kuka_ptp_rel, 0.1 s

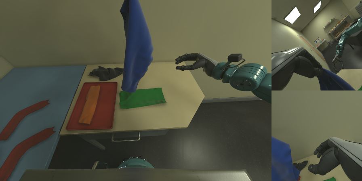R joints 47 73 -48 121 62 -18 92, 516 -195 1083, 21 91 -35, 97 -23 0, 36, tips 15 22 124, 21 72 125, 4 72 126. L joints 118 18 -72 50 137 -77 -45, 540 17 1332, 2 -43 -90, -3 90 -43, 0, tips 15 -37 126, 21 -50 126, 3 -51 126. Torso joints 311. Base. Head 0 52. Camera 142 0 1360, 62 0 -78, 0 -100 0

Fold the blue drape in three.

R: PTP_REL {A1 -2.03, A2 -1.72, A3 0.64, A4 0.06, A5 -2.86, A6 0.59, A7 1.37}
R: GRIP(35.7)
L: PTP_REL {A1 0.26, A2 -0.25, A3 0.35, A4 -0.61, A5 0.16, A6 -0.49, A7 -0.05}
